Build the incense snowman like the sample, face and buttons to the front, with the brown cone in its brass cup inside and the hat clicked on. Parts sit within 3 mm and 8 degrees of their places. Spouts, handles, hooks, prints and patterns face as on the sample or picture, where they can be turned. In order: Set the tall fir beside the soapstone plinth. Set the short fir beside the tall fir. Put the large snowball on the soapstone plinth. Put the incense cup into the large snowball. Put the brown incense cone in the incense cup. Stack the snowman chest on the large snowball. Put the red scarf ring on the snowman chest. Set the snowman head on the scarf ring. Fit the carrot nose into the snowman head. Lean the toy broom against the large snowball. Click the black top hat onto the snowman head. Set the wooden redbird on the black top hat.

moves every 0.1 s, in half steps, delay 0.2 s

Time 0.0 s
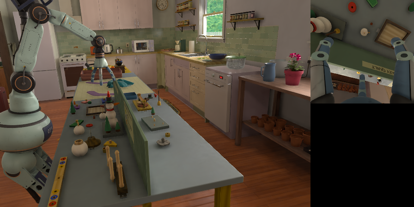C517 R413574624500600500489500599142t500418647i571541647m429541647e348471582

hold
B500499504
B500497513
B500493525
B501489538
B501486549
B502484559
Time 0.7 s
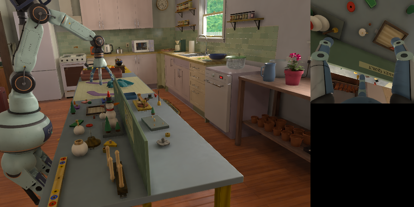C517 R411574627500600500485500599142t500418647i571541647m429541647e348471582

B502482566
B502481570
B502480574
B502480575
B502480575
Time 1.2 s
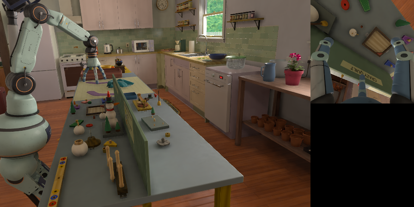C517 R396574638500600500460500592142t500418647i571541647m429541647e346471579

B502481570
B502482565
B502484557
B501487548
B501490536
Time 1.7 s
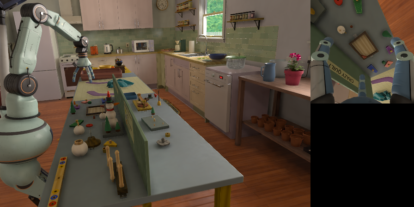C517 R379574645500600500437500578142t500418647i571541647m429541647e346471575

B501493524
B500497511
hold
hold
hold
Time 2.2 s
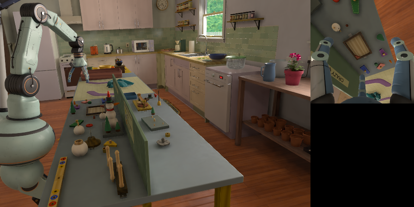C517 R372574646500600501430500571142t500418647i571541647m429541647e346471573

hold
R495506502
R489512504
R487516505
R487516505t500505500i495497500m505497500
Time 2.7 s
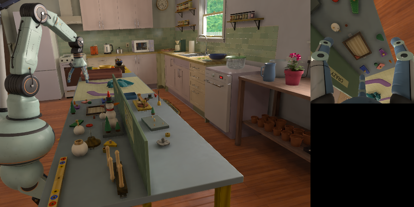C517 R371574647500600501430499571142t500418647i571541647m429541647e346471573

R487516505t500512500i490494500m510494500
R487516505i490494500m510494500
R487514505t500510499i491495499m509495499
R487514505t500507500i491495500m509495500
R487514505t500506500i490495500m510495500
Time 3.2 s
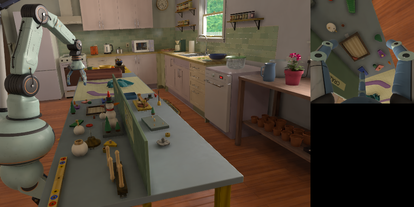C517 R367579648500600500430500571125t500429647i561535647m439535647e346472575

R487516505t500505500i490494500m510494500
R488516503t500506500i490494500m510494500
R487516505t500507500i490494500m510494500
R487514505t500508500i490494500m510494500
R487514505t500509500i490494500m510494500
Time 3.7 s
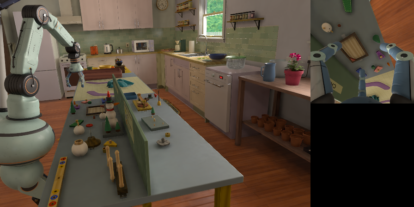C517 R363583649500600500430500571097t500439647i547527647m453527647e345473578

R487514505t500509500i490494500m510494500
R487514505t500509500i489494500m511494500
R487516505t500510500i489494500m511494500
R487516505t500512500i495497500m505497500
R487514505t500512500i495497500m505497500
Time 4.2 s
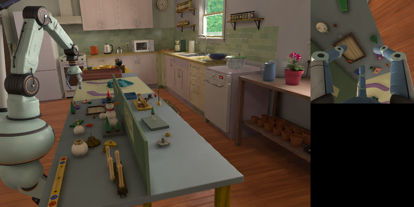C517 R360587651500600501430500571066t500452647i532519647m468519647e345474580

R487514505t500512500
R487516505t500502500i495497499m505497499
R488516503t500505498i491495497m509495497
R489516504t500502499i498499499m502499499
R489514506t500507498i495497498m505497498
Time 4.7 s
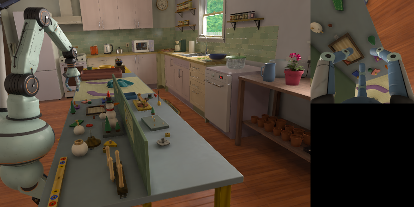C517 R356591652500600500430500571045t500466647i525514647m475514647e345475583

R487514505t500499501i503501501m497501501
R487516505t500502500i497498499m503498499
R487516505t500499502i505503502m495503502
R489516506
R489516506t500500501
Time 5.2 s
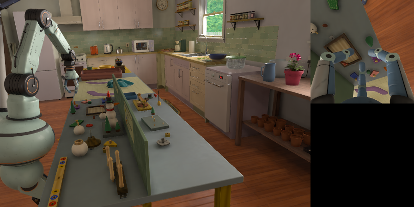C517 R352596653500600500430500571037t500470646i521512645m479512645e344477586

R488516503
R488516503
R489516506
R489516506
R489516504
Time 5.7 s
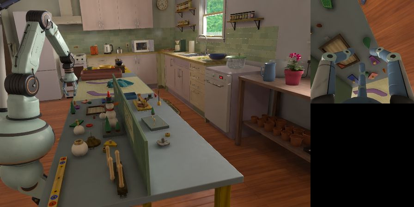C517 R349600654500600500430500571044t500470647i526515647m474515647e343478590

R489518504
R489518504
R492518503
R496516500
R498510499
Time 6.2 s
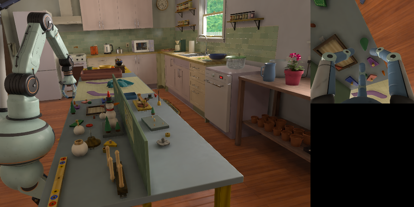C517 R346605655500600500430500571044t500470647i526515647m474515647e343481593

hold
R500500500
hold
R499502502
R496510503
R495522506
R495538506
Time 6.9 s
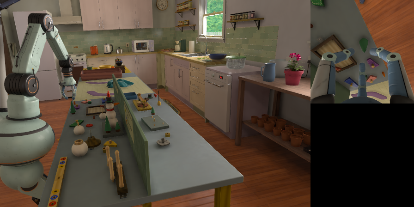C517 R346607655500600501430500571044t500470647i526515647m474515647e343482595

R496550505
R497556501
R500558500
R500556500
R500554500
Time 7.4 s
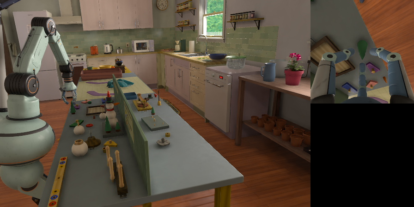C517 R345616657500600500430500571044t500470647i526515647m474515647e343487602

R500544500
R500530500
R500512500
hold
R500500500
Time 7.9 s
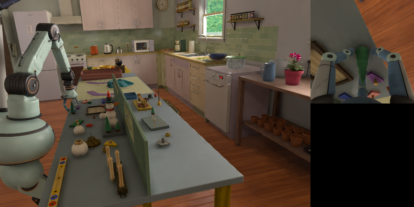C517 R345631657500600500430500571044t500470647i526515647m474515647e344495609

Rt500513500i489494500m511494500
hold
Rt500512500i489494500m511494500
Rt500502497i496497497m503498497
Rt500506495i491493493m509495494
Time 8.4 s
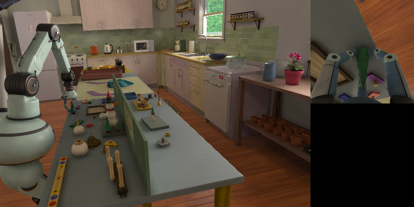C517 R345631657500600501430500571031t500478648i521513648m480512648e344495610

Rt500510493i486490490m514492491
Rt500507497i491494495m509496496
Rm508496496
hold
hold
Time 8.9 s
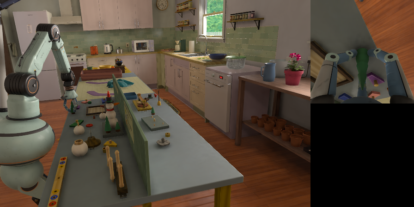C517 R345631657500600500430500571030t500477646i520512646m480511646e344495610

R503482499
R506462496
R517444488
R531432481
R546428473
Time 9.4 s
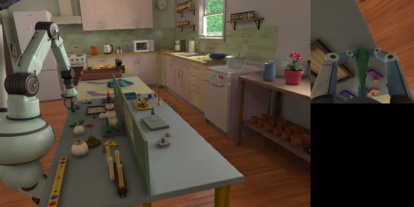C517 R345627656500600501430499571030t500477646i520512646m480511646e344492607

R558430465498502499500
R573432457
R583436451500502500500t500509496i489493495m510495496
R591438448500502500500t500510496i488492494m511494495
R592442446498502499500
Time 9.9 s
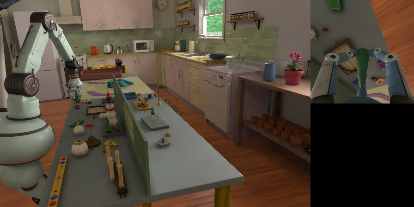C517 R361606647500600501431499572030t500477646i520512646m480511646e348480591

R591444448498502499500
R591446448498502499500
R594446445498502499500
R594450445498502499500
R596452446499502497500
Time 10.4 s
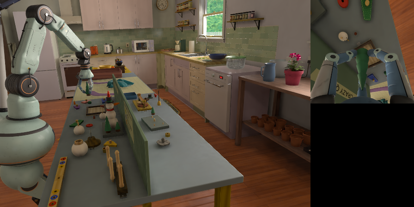C517 R387590632500600501432499573030t500477646i520512646m480511646e352473575

R596456446499502497500
R600460443
R600464443498504499500
R602466442
R602472442
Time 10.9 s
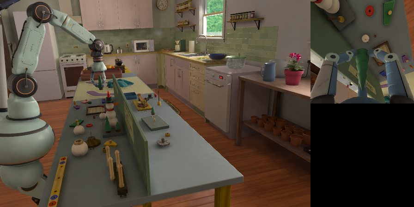C517 R414578617500600501433499575030t500477646i520512646m480511646e356472567

R603476440499502497500
R603480440
R605484441498502499500
R605490441498504499500
R603494440
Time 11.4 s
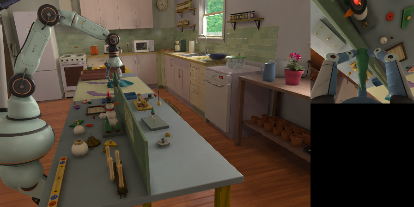C517 R442571601500600501435500576030t500477646i520512646m480511646e367476566

R603498440
R606500439501502498500
R603504440501504498500
R600518443
R594534445499502497500
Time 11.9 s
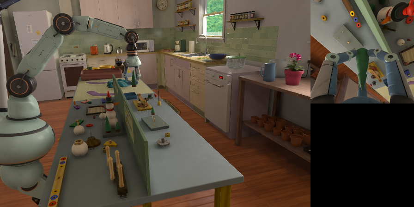C517 R472569585500600501437499578030t500477646i520512646m480511646e387487563

R579550455
R560560466
R542570478498502499500
R530580483t500508497i490492495m509495496
R520584490t500507497i491493496m508495497
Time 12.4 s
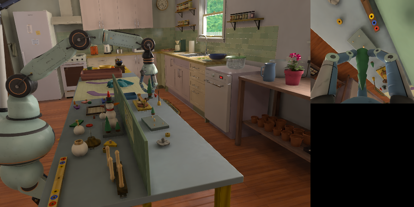C517 R492580573501600501438500578030t500477646i520512646m480511646e406507559

R511584496501500498500i492494496m507496497
R503586499
R500586500t500508497i490493496m509495497
R500582500t500509497i489492495m510494496
R500576500t500508497i490493496m509495497
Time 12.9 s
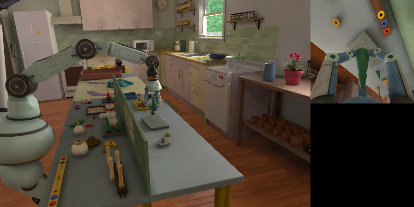C517 R497605570501600500438500579030t500477646i521511646m480511646e413519558

R500560500t500507497i492494496m507496497
R500540500
R500518500
hold
R500500500
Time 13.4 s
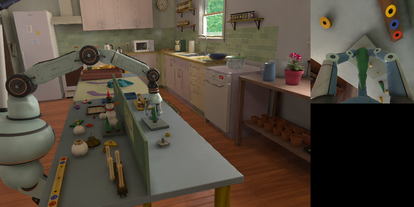C517 R497621570501600500438500579030t500477646i521511646m480511646e416527559

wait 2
R497504501503500499500
R496508500505500498500
R496510498
R498510499
R500512500
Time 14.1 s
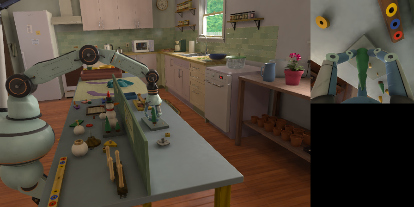C517 R496623570502600502438499579030t500477646i521511646m480511646e416526559

R500512500
R500510500
R500510500
R500510500
R500510500
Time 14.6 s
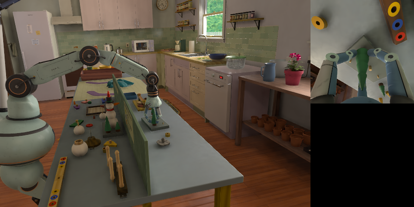C517 R496626570502600503438499579030t500477646i521511646m480511646e416527559

hold
hold
R500500500t500508497i490493496m508494496
hold
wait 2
Rt500506498i493495497m506497497
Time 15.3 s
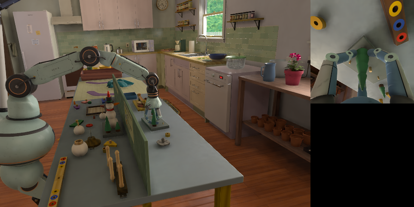C517 R496627570502600503438499579030t500477646i521511646m480511646e416528559

R500502500t500502499i498499499m502499499
Rt500499500i501501500m499501500
Rt500496500i503502500m497501500
Rt500495500i504502500m496502500
hold
Rm497502500
Ri501501500
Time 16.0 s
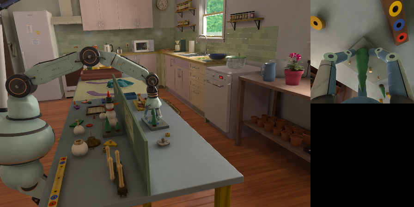C517 R496627570502600503438499579038t500472646i524513646m477513646e416528559

Rt500499500
Ri501501500m499501500
R500496500
R500482500
R500464500
R500442500
R499428502
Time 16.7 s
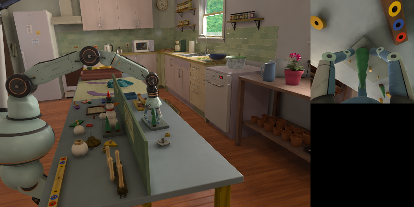C517 R496626570502600503438499579043t500470646i526515646m474514646e416527559

R500426513500496500500
R501438527500490500500i499500500m501500500
R498456546499482497500t500504499i495497498m506497498
R498474565498474495500t500499500i500500501m501500500
R497492587498466495500t500503499i496498499m504498499
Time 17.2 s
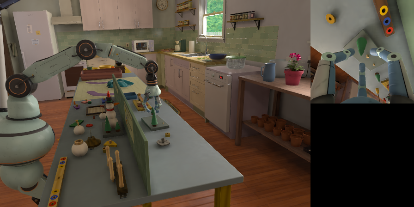C517 R496608573502600503436499577044t500470646i526515646m474515646e413519559

R497504605497460492500t500498501i502501501m497502501
R497510614498456490500
R497512615500454491500
R497510615500454491500
R498510612500456491500
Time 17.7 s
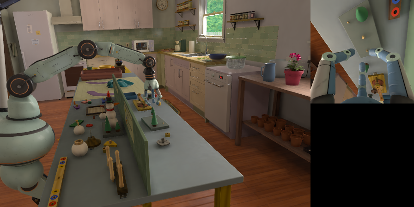C517 R495605594507600502417505555039t500472646i524514646m477514646e410520571

R497514609502458492500
R496522598503462493500
R499532572503472493500
R500538547503482495500
R500538524501490498500
